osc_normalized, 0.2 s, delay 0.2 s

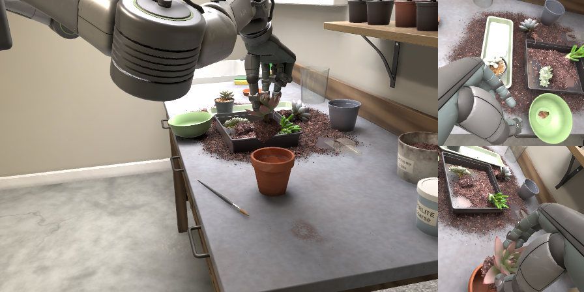R 525 -533 217, -2 -2 -100, 99 15 -3, 47, tips 18 20 148, 28 79 149, 7 89 149, -12 51 67, -26 49 61. L 774 7 218, -55 -44 -71, -83 37 42, 9, tips 18 -37 148, 19 -75 149, 8 -52 88, -12 -48 78, -25 -47 71. Camera -209 -1045 451, 70 62 -36, 66 -75 -4

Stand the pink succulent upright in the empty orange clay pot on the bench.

[-0.001, -0.001, -0.028, 0.000, 0.000, 0.000, 0.44, 0.000, 0.000, 0.000, 0.000, 0.000, 0.000, 0.000, 0.000, 0.000, 0.000, 0.000, 0.000, 0.000, 0.000, 0.000, 0.000, 0.000, 0.000, 0.000, 0.000, 0.000, 0.85, 0.000, 0.000, 0.000, 0.000, 0.000, 0.000, 0.000, 0.000, 0.000, 0.000, 0.000, 0.000, 0.000, 0.000, 0.000]
